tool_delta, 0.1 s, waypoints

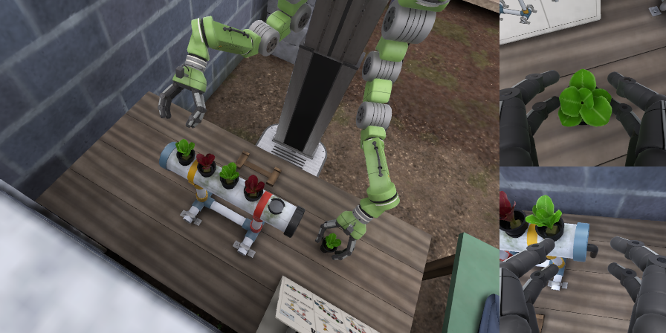R -155 687 538, -29 62 -73, -93 0 36, 65, tips 19 -40 147, 18 41 147, -18 41 147, -18 -41 147. L 347 959 239, -48 77 -43, -67 0 74, 56, tips 18 37 147, 18 -36 147, -18 -36 146, -18 36 147. Base. Camera 1825, 7 87 49, 100 -8 0

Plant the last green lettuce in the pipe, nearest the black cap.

R500500500501500499499t500500500i500500500m500500500r500500500 L500501499501501500494t500497500i500503500m500503500r500497500 B500499500
